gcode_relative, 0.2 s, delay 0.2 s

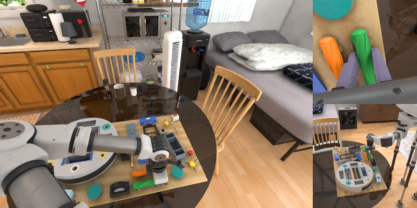R 511 -145 31, 0 0 -100, -98 18 0, 24. Base. Camera 250 -32 655, 73 -30 -61, -37 -93 0

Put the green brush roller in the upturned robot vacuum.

G91 G1 X4.5 Y4.3 Z25.1 A0.0 B0.0 C0.0 S0.0
